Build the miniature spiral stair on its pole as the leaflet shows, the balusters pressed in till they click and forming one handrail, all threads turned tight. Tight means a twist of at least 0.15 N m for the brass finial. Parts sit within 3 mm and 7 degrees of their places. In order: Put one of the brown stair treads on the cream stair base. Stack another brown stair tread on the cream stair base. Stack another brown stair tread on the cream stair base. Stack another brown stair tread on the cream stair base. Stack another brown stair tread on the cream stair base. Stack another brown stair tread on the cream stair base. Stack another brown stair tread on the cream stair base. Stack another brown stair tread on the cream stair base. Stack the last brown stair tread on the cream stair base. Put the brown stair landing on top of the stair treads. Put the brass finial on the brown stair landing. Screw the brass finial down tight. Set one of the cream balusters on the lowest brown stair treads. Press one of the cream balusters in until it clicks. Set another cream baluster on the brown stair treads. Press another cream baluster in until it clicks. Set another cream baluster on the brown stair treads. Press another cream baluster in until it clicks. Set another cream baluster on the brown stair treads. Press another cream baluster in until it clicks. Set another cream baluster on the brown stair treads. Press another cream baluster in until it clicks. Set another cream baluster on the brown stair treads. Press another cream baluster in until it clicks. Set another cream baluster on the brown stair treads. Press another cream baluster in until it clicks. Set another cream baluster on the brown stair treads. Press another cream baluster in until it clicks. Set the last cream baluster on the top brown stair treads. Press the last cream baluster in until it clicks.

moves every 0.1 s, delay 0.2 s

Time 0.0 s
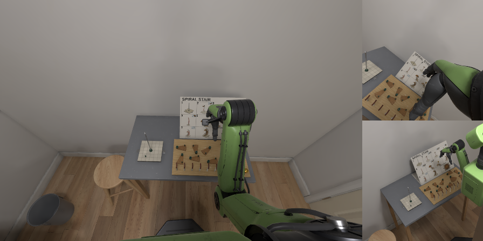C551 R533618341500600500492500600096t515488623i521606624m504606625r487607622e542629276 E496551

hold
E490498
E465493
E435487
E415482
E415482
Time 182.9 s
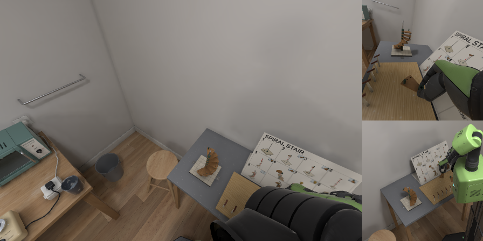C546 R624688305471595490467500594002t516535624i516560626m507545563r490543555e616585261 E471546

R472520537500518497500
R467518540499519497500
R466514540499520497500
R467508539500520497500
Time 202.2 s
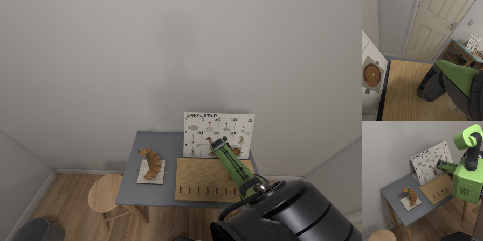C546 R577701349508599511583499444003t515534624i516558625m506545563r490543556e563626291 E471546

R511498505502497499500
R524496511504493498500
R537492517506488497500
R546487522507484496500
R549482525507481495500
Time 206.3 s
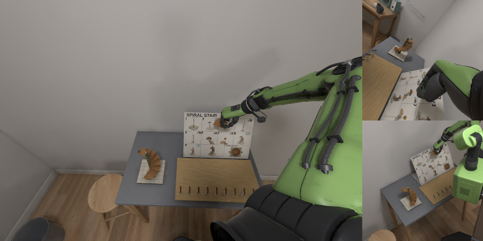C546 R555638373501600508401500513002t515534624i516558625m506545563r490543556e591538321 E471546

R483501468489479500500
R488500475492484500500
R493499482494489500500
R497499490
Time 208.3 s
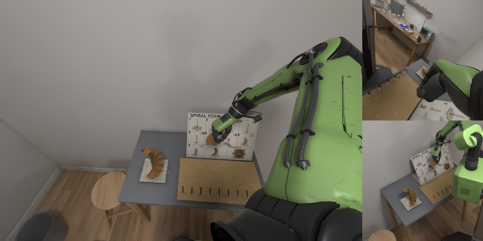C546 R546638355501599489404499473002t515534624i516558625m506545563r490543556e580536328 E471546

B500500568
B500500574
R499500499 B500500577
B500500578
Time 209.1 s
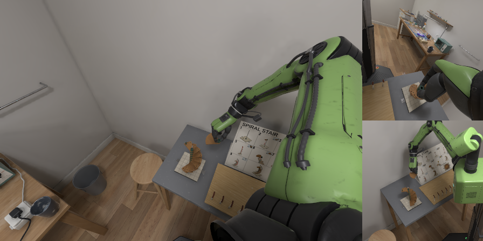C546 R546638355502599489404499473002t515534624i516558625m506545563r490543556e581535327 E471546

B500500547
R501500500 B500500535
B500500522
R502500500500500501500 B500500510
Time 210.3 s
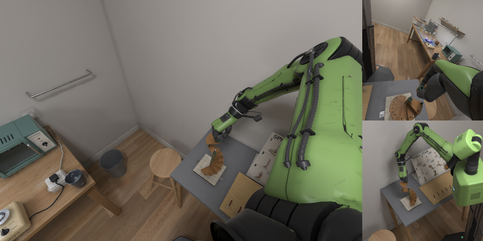C546 R547638355501599489404499473002t515534624i516558625m506545563r490543556e581535327 E471546

R496494500t503514496i503485495r500501500
R497495500499501501500
hold
hold
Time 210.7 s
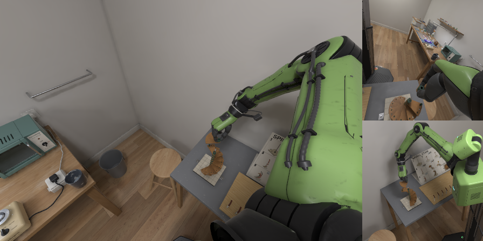C546 R546637355500599488403497475003t516534624i517558626m506545563r490543555e581535327 E471546

hold
R499500500501500501500
hold
hold
hold
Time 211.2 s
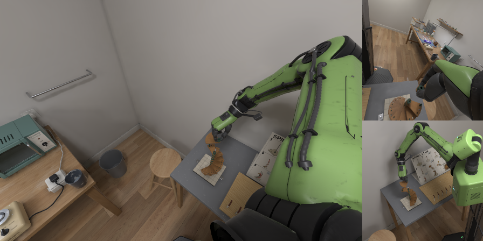C546 R545637355499599489403497475003t516534624i517558626m506545563r490543555e582535326 E471546

hold
hold
R499500500
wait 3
R500502500
R500509500e501509499
R500517500e501517500
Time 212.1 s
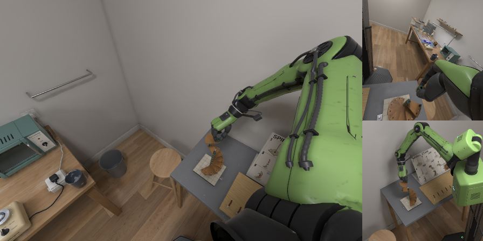C546 R545637355499599489403497475003t516534624i517558626m506545563r490543555e582535327 E471546

R499523500e500522500
R499527501e500524500
R499528501e500524500
R499526500e501523500
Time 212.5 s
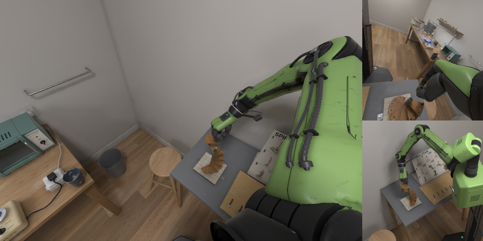C546 R545637355499599489403497475003t516534624i517558626m506545563r490543555e582536327 E471546

R499520500500500501500e501522499
R499512501e501515499
hold
hold
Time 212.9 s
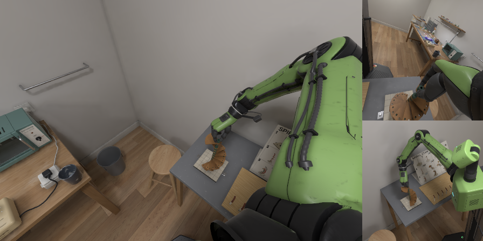C546 R545637355499599490403497475003t516534624i517558626m506545563r490543555e582535326 E471546

R500499499
hold
hold
R500502500
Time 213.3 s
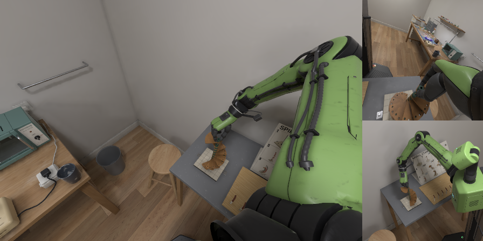C546 R545637355499599490403496475003t516534624i517558626m506545563r490543555e582535326 E471546

R500506499e500506500
R499510499e500511500
R499509500e499510500
hold
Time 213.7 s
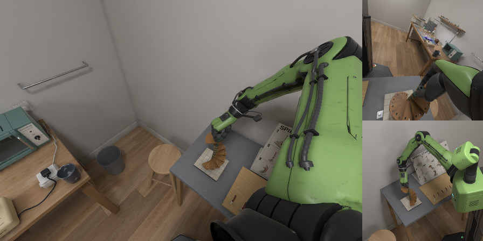C546 R545637355499599490403497475003t516533624i517558626m506545563r490543555e582535326 E471546

hold
hold
hold
hold
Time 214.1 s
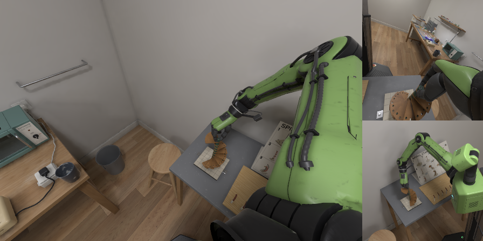C546 R545637355499599490403497475003t516533625i517558626m506545563r490543555e582535326 E471546

R500502500
R500506499e500506500
R500509499e500509500
R499507500e500508500
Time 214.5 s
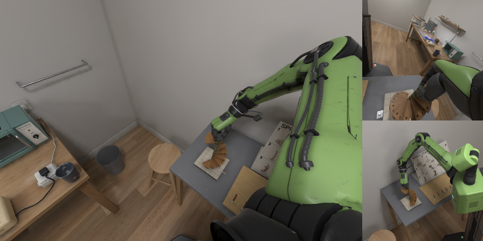C546 R545637355499599490403497475003t516533625i517558626m506545563r490543555e582535326 E471546

hold
hold
hold
Rt502511497i501490496
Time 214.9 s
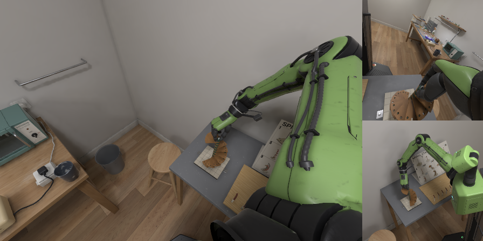C546 R545636355499599490403496475003t516533625i517557626m506545563r490543555e582535327 E471546

Rt501504499i500497499
Rt500499500i500501500
Rt500498500i500502500
Rt500497500i500503500
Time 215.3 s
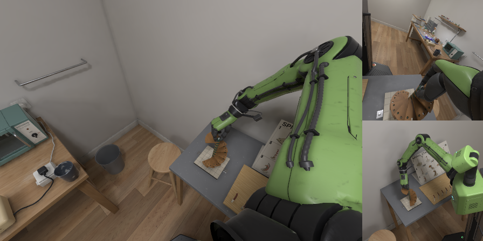C546 R545637355499599490403496475005t517532625i517558626m506545563r490543555e582535326 E471546

Rt500496500i500505500
Rt499492500i499512500m500500502r500498504
Rt499495500i498512500m500499507r500497506
Ri498509500m500498508r500498507
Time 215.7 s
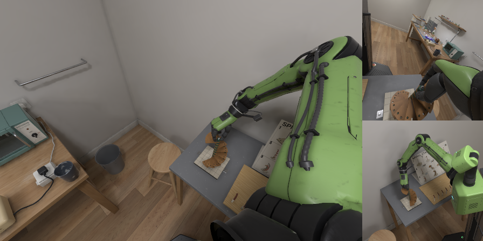C546 R545637355499599490403496475015t516525625i517566625m506544564r490542557e582535326 E471546

Ri499501500m500499507r500499506
Rm500500505r500500505
Rm500500502
Ri500498500m500501502
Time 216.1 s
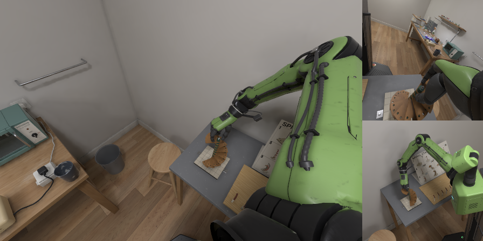C546 R545637355499599490403496475018t516524625i515571625m506543572r490540564e582535326 E471546

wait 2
R500498500
R500491500e500491500
R500482500e500482500
R500475499e500477500
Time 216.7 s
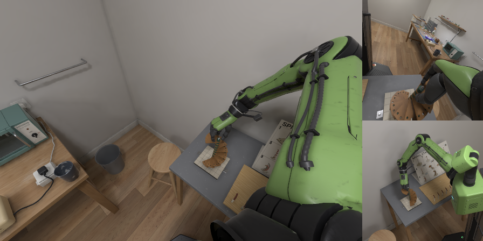C546 R545636355499599489403496475018t516524625i515569626m506544574r490541566e582535326 E471546

R500473498e500477500
R500472499e500476500
R501474499e500477500
R501479499e500478500
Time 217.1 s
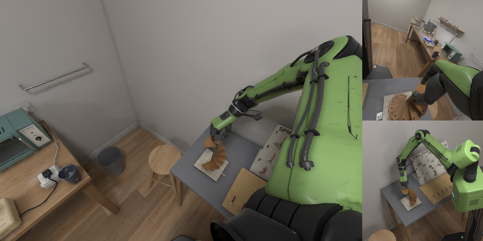C546 R545635356498599489403496475017t516524625i515569626m506544574r490541566e582536326 E471546

R500488498e500484501
hold
R500500500
hold
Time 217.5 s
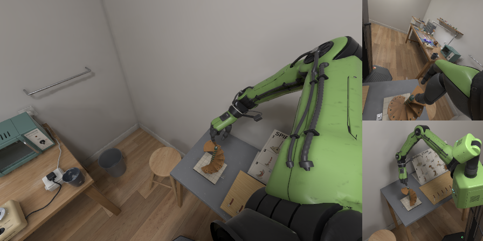C546 R545637355499599490403497475017t516524625i515569626m506544574r490541566e582535327 E471546

hold
hold
B500500498
B500500490
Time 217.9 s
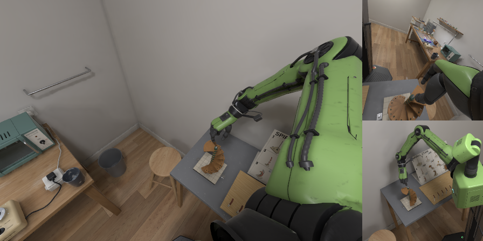C546 R545637355499599490403496475017t516524625i515569626m506544574r490541566e582535326 E471546

B500500478
B500500465
R502500499 B500500455
B500500445
